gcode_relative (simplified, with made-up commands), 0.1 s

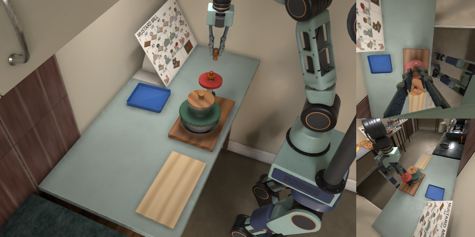R 481 -146 311, 1 1 -100, -91 -43 -1, 21. Base. Camera 12 888 1070, 37 -59 -72, -85 -53 0

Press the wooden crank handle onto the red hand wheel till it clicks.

G91 G1 X-0.1 Y0.0 Z-10.9 A0.0 B0.0 C0.0 S0.0
